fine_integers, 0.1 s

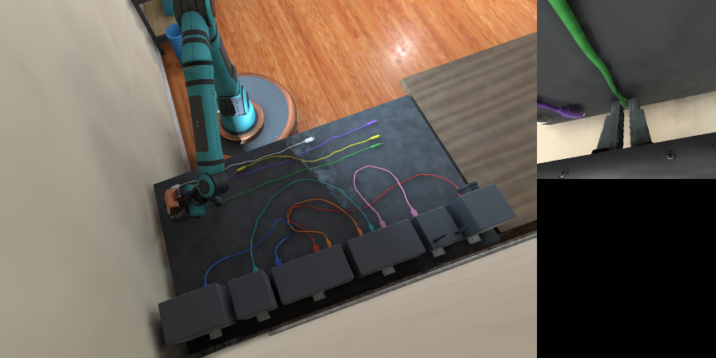R 676 -118 16, 27 -72 -64, 94 35 0, 9. Camera 1003 342 1133, -38 -11 -92, -3 99 -11
67568,-11803,1609,13416,19295,-6267,902

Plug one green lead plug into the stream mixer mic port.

67560,-11839,1979,13413,19298,-6262,0
